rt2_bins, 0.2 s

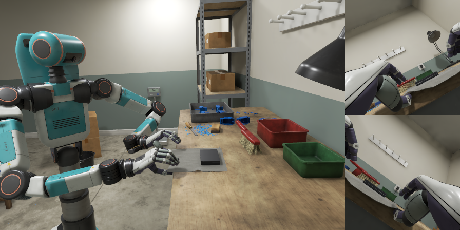R 579 191 20, 57 67 -47, 33 34 88, 37, tips 15 21 122, 21 73 123, 4 73 123, -12 74 120, -27 74 107. L 446 323 20, 81 38 -44, -33 -33 -88, 36, tips 15 -22 122, 21 -73 123, 4 -73 123, -13 -73 120, -28 -75 108. Camera 1157 -298 391, -73 64 -24, 67 74 -5

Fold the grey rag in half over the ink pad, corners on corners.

0 128 128 131 128 128 128 155 128 128 128 128 128 128 128 128 128 128 128 128 128 128 128 128 128 132 128 128 128 157 128 128 128 128 128 128 128 128 128 128 128 128 128 128 128
